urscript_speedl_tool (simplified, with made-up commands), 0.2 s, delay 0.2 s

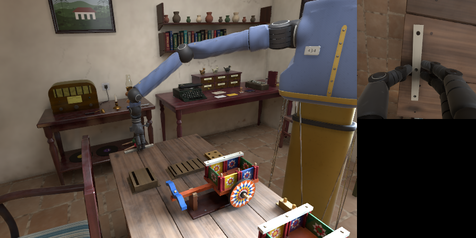R -292 654 1272, 0 100 0, 49 0 -87, 19, tips 0 -22 177, 15 19 178, -15 20 178. Base. Camera 676, -1 34 94, 100 4 0

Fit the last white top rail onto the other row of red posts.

speedl(in_tool([0.000, 0.000, 0.000, 0.00, 0.00, 0.00]), a=5)
rq_move(254)
set_thumb([0.000, 0.008, -0.003])
set_index([0.000, -0.009, -0.001])
set_middle([0.000, -0.007, 0.000])
set_base([0.000, 0.000, 0.00])
